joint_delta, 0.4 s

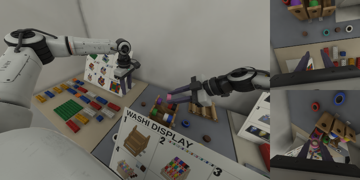R joints 119 16 -134 84 -6 33 82, 537 57 178, 8 70 -71, -91 -24 -34, 42. L joints 114 52 -116 92 -77 82 -55, 503 317 148, 4 0 -100, -100 1 -4, 50. Torso joints 384. Base. Camera 144 44 514, 67 39 -63, 51 -86 0

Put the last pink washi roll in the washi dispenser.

R466466511445507509700496 L499501500501499498500500 T502 B500500500
